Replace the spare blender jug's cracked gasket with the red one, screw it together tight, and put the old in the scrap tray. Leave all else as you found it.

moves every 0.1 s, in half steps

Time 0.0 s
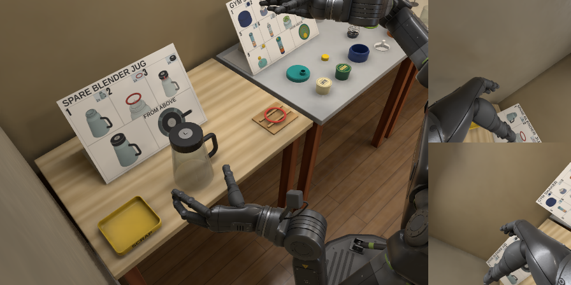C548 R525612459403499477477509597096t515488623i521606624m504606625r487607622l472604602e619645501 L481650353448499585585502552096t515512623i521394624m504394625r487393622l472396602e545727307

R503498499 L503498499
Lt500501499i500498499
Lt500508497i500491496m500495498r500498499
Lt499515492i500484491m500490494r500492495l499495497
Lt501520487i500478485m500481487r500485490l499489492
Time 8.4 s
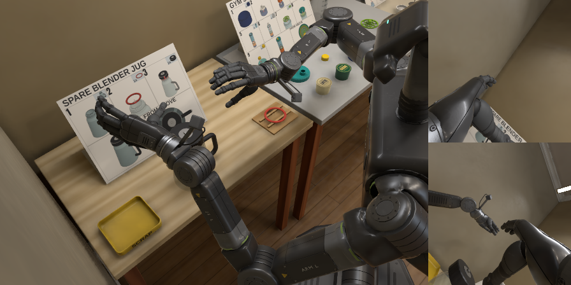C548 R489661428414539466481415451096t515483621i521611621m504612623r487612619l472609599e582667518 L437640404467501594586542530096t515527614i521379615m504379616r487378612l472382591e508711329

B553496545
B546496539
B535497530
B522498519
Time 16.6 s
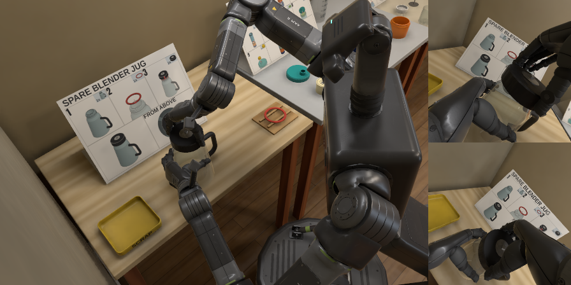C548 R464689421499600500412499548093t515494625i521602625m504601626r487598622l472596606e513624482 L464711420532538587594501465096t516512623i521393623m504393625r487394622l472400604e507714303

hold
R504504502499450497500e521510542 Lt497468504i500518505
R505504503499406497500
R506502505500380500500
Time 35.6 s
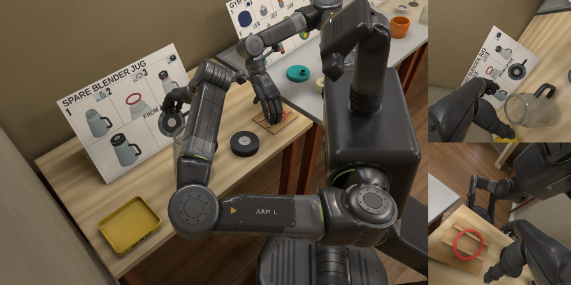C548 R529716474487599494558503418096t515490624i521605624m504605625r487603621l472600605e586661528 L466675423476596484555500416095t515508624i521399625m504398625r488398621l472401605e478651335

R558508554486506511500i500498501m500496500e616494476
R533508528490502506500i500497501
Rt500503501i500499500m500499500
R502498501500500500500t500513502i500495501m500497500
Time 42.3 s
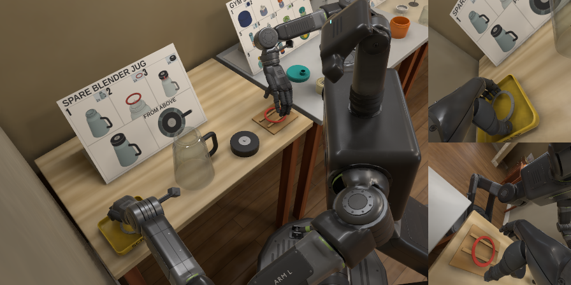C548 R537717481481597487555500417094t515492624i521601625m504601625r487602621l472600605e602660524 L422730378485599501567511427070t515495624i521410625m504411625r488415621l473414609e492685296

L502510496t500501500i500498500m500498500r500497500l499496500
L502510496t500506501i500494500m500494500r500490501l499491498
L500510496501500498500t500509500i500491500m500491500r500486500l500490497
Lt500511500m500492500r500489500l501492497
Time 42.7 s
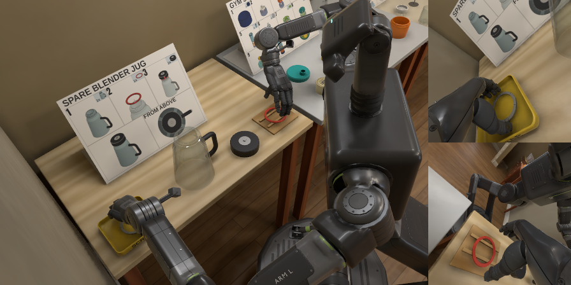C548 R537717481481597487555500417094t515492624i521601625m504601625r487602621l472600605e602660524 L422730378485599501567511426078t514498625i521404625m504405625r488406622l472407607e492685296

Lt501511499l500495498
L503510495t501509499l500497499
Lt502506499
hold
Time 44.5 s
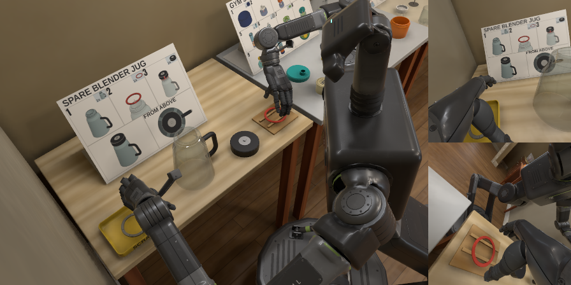C548 R537717481481597487555500417094t515492624i521601625m504601625r487602621l472600605e602659524 L440712391516585550582517446096t514527614i521380615m504379616r488379612l472384593e497687290

L553480541547490461500
L551482540545490460500
L551482540546492458500
L551484540543492459500
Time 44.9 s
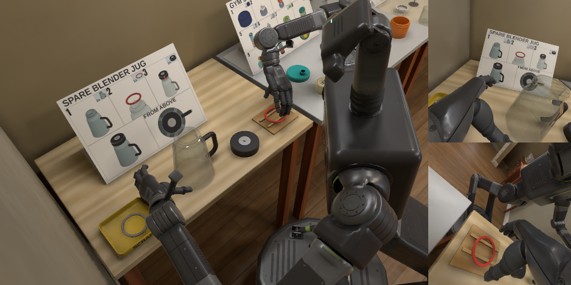C548 R537717481481597487555500417094t515492624i521601625m504601625r487602621l472600605e602659524 L451707400531559575589509456096t513527614i521380615m504379616r488378612l472384593e501695289

L542488533535494466500
L532490525526496475500
L516494513516498486500
hold
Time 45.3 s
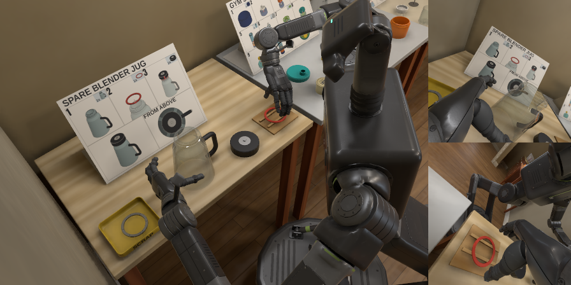C548 R537717481481597487555500417094t515492624i521601625m504601625r487602621l472600605e602659524 L458705406537537585591500460096t513527614i521380615m504379616r488378612l472384593e504700290

L501498498
hold
hold
R501510498
R500522500
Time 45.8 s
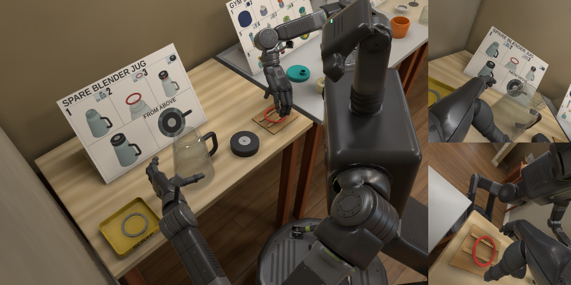C548 R537719481481597487555500417094t515492624i521601625m504601625r487602621l472600605e602659524 L458705406537537585591500460096t513527614i521380615m504379616r488378612l472384593e504701290

R500538500
R501544498
R501546498
R501538498
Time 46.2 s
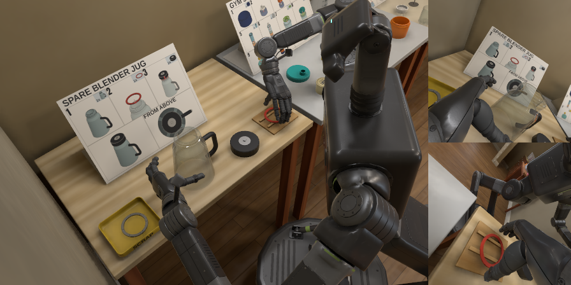C548 R537727481481597487555500417094t515492624i521601625m504601625r487602621l472600605e600659525 L458705406537537585591500460096t513527614i521380615m504379616r488378612l472384593e504701290

R500526500
R501516498t500504500i500497500m500497500r500497500l500497501
R501508498t500506500i500495500m500495500r500495500l500495502
Ri500495500m500495500r500495500
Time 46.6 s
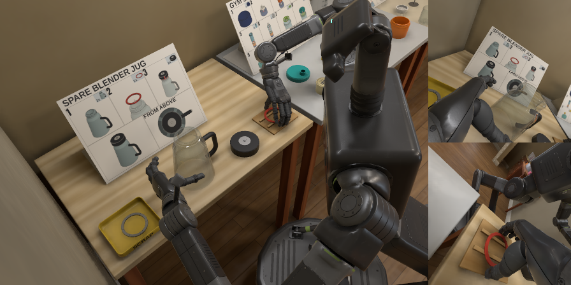C548 R537731481481597487555500417086t515497624i521598625m504598625r487599621l473593608e599659525 L458705406537537585591500460096t513527614i521380615m504379616r488378612l472384593e504701290

R499500497503500499500t500505500i500495500m500495500r500495500
Rt500502500i500499500m499500500r500494500l499501500
Rm500501500
R500498500
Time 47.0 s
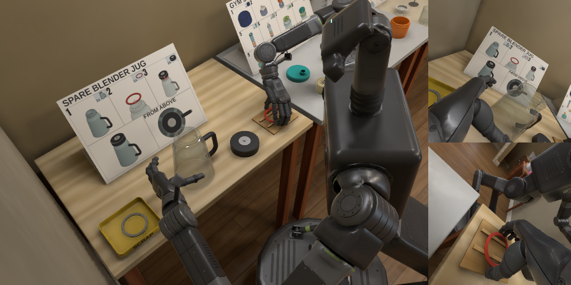C548 R537731481482598488556500417085t515497624i521598625m504596625r487592621l472593608e598659525 L458705406537537585591500460096t513527614i521380615m504379616r488378612l472384593e504701290

hold
hold
R501492498t500502501
R501486498t500503501i500497501m500499500r500501500l500501499
R499474497
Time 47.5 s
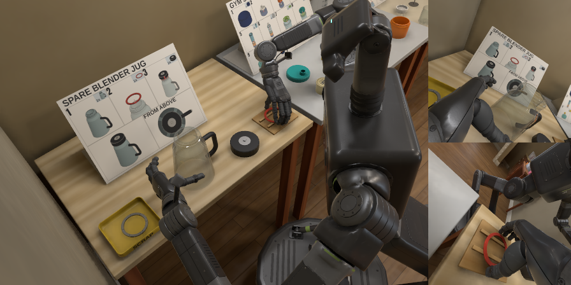C548 R537729481482598488556500417082t515499625i521596625m504596625r487593621l472592608e599659525 L458705406537537585591500460096t513527614i521380615m504379616r488378612l472384593e504701290

R497466496
R487458486i500499500m500498500
R474454476501500503500t500499500i500501500m500499500
R456448459
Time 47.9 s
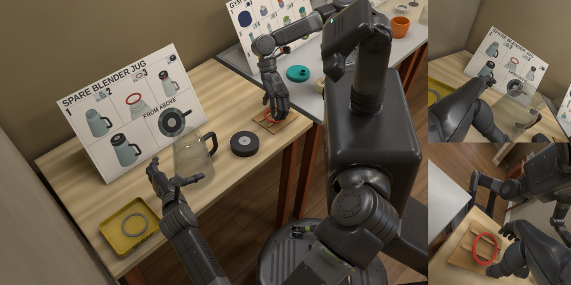C548 R534721478481597489555501417080t515500625i521595626m504595625r487593621l473591609e598659525 L458705406537537585591500460096t513527614i521380615m504379616r488378612l472384593e504701290

R440440447503502504500
R424434434504504506500
R417430426504504506500
R412428421504504506500
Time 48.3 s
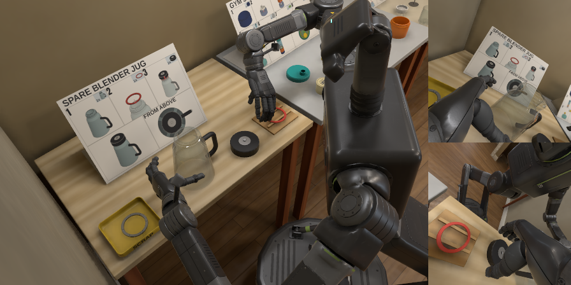C548 R519708466478597491554505416081t515499625i521596626m504595625r487593621l473591609e581661528 L458705406537537585591500460096t513527614i521380615m504379616r488378612l472384593e504701290

R411430423504504506500e372486495
R411432423502504505500e373476484
R411434423500502504500
R409434419
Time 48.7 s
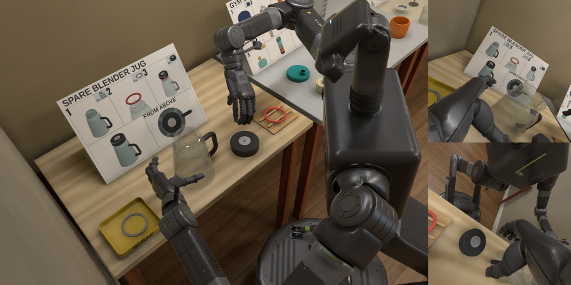C548 R501695451475597493552507415081t515499625i521596626m504595625r487593621l473591609e556657525 L458705406537537585591500460096t513527614i521380615m504379616r488378612l472384593e504701290

R406438420499502502500
R403440421498502499500
R403444421496502495500e389466432
R403446421494500495500
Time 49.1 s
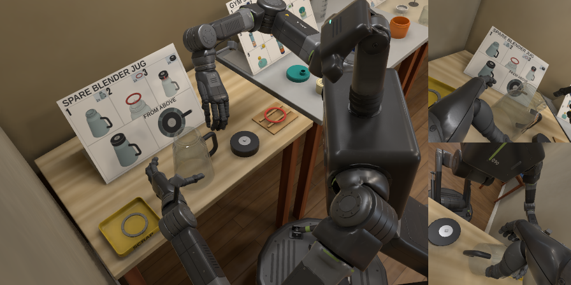C548 R481684435477597491551504414081t515499625i521596626m504595625r487593621l473591609e531651514 L458705406538537585591500460096t513527614i521380615m504379616r488378612l472384593e504701290

R406450425496500495500
R418464433496500495500
R433482446497500496500
R460506468
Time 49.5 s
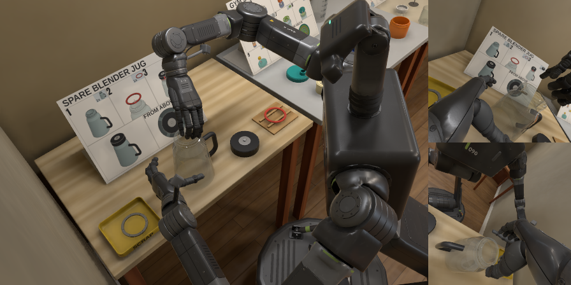C548 R466679423481598489551500414081t515499625i521596626m504595625r487593621l473591609e515648499 L458705406538537585591500460096t513527614i521380615m504379616r488378612l472384593e504701290

R483518489e489506487
R499518502e503504504
hold
Rl500503499
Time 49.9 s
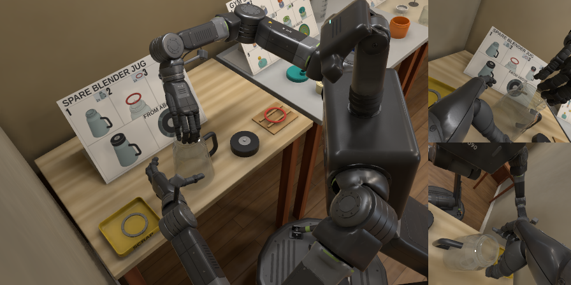C548 R465681422481597489551501414081t515499625i521596626m504595625r487593621l473591608e514648497 L458705406537537585591500460096t513527614i521380615m504379616r488378612l472384593e504701290

hold
hold
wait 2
R504496500
Rt500501500
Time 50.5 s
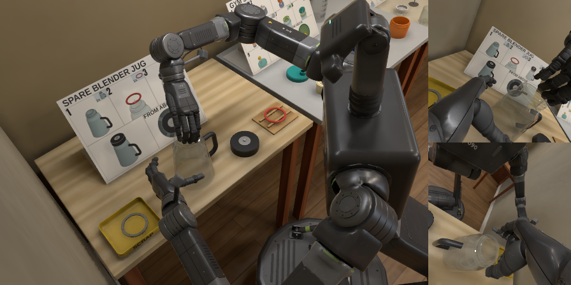C548 R465681422481597489551501414081t515499625i521596626m504595625r487593621l473594608e514648498 L458705406537537585591500460096t513527614i521380615m504379616r488378612l472384593e504701290

hold
R503498499
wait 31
R521498515500502500500
R543500534502504501500t500497500i500501500m500502500r500502500l500502499
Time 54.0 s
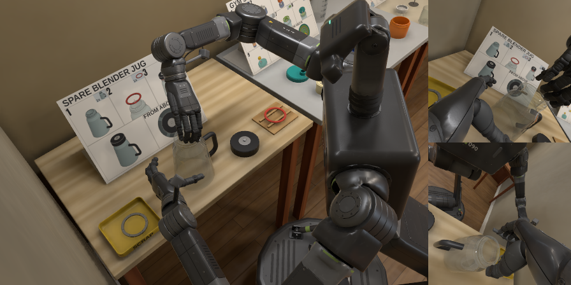C548 R467681423481598489551501414080t515500625i521596626m504595625r487593621l473594607e514648498 L457705406538536585591500460096t513527614i521380615m504379616r488378612l472384593e504701290

R574500558503506504500t500494500i500505500m500506500r500507500l500506497
R593500573503508504500t500492499m500508500r500508500l500507497e589506581
R604502582503510504500t500494499i500505499r500507500e606504583
R606508583504510502500r500504500l499506497e612512575
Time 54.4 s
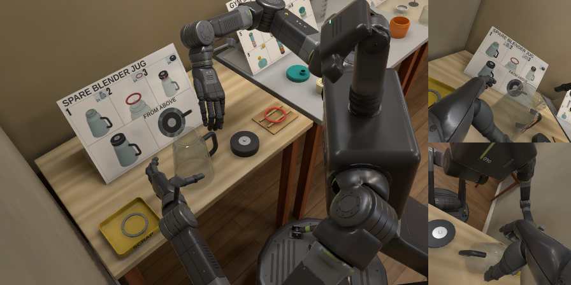C548 R485682438477597493546504411095t515492624i521601626m504602625r487602622l473599605e530649513 L458705406537537585591500460096t513527614i521380615m504379616r488378612l472384593e504701290

R604518582504508502500e620518568
R599526578503508499500
R596538576501506498500
R594548575499506497500
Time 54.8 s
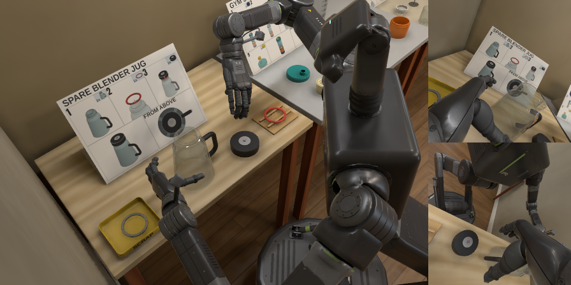C548 R503688453476597495541505409096t515491624i521600626m504603625r487603622l472601604e554654525 L458705406538537585591500460096t513527614i521380615m504379616r488378612l472384593e504701290

R591560572499506497500
R588568570498506495500
R586572569498504495500
R584576568498504495500
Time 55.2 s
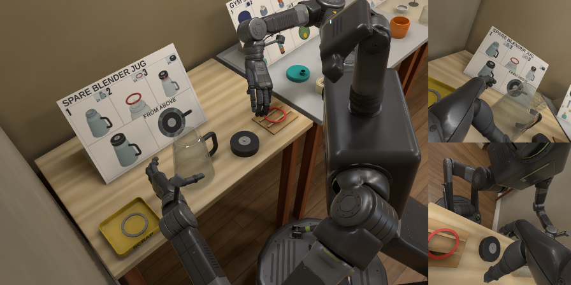C548 R521702467478597494538503407096t515491624i521600626m504603625r487603622l472601604e582660528 L458705406537537585591500460096t513527614i521380615m504379616r488378612l472384593e504701290

R585574566497504496500
R582574564496504494500
R567558553e585502474
R548542538499502497500
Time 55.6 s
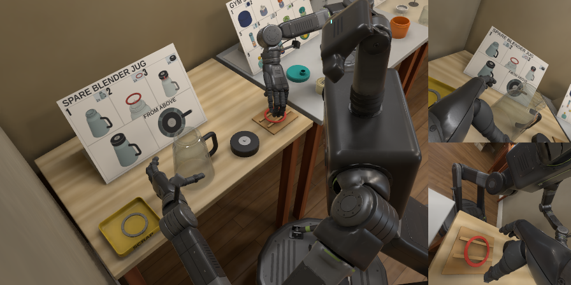C548 R535715479480598492536500407096t515491624i521600626m504603625r487603622l472601604e604660523 L458705406537537585591500460096t513527614i521380615m504379616r488378612l472384593e504701290

R526522520
hold
R500500500501500498500
hold
